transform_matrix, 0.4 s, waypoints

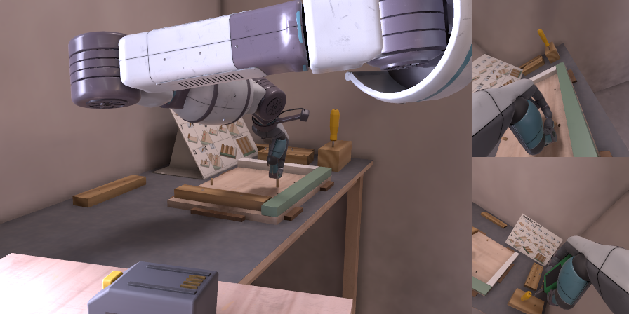R 731 -388 1314, -1 1 -100, 88 47 0, 35, tips 6 27 151, 29 78 154, 8 87 155. L 585 5 912, 0 1 -100, -69 73 0, 0, tips 24 -46 134, 27 -67 136, 9 -55 84. Base. Camera -449 855 1259, 80 -56 -21, -57 -82 0
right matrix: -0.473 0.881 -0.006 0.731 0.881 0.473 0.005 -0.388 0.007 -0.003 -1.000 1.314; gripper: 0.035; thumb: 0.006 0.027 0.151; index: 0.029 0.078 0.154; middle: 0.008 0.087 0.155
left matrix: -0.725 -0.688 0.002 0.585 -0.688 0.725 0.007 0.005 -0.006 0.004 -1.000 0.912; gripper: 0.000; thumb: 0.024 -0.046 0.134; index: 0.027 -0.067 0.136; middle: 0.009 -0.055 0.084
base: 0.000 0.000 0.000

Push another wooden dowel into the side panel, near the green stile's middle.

right matrix: -0.473 0.881 -0.005 0.731 0.881 0.473 0.004 -0.388 0.006 -0.003 -1.000 1.315; gripper: 0.020; thumb: 0.014 0.060 0.143; index: 0.030 0.060 0.147; middle: 0.007 0.070 0.148
left matrix: -0.723 -0.691 0.005 0.585 -0.691 0.723 0.005 0.003 -0.007 0.000 -1.000 0.893; thumb: 0.024 -0.049 0.132; index: 0.028 -0.064 0.135; middle: 0.009 -0.055 0.085
